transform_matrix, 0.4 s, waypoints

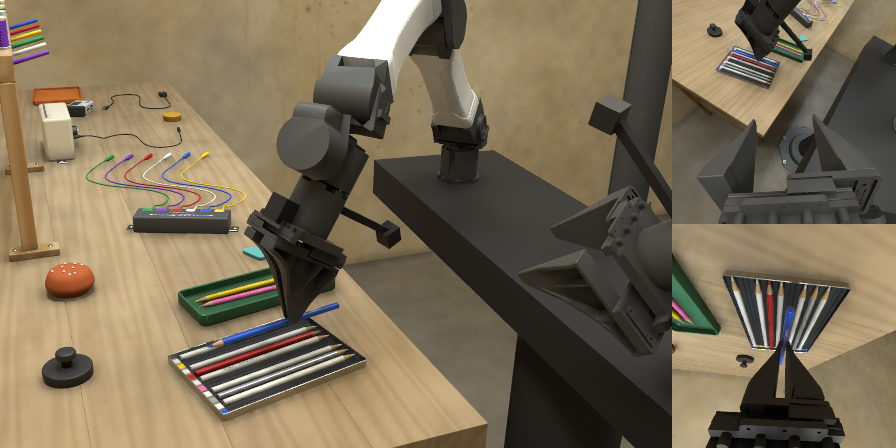R 446 80 59, 51 17 -84, -31 95 0, 7. L 252 266 192, 36 -71 -60, -76 -60 25, 75. Camera 644 838 489, -28 -88 -38, -95 30 2
right matrix: -0.801 -0.307 0.513 0.446 -0.259 0.952 0.165 0.080 -0.539 -0.001 -0.842 0.059; gripper: 0.007
left matrix: 0.536 -0.765 0.358 0.252 -0.374 -0.595 -0.711 0.266 0.757 0.247 -0.605 0.192; gripper: 0.075

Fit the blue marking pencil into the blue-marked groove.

right matrix: -0.794 -0.314 0.521 0.448 -0.256 0.949 0.182 0.134 -0.551 0.011 -0.834 0.048; gripper: 0.005
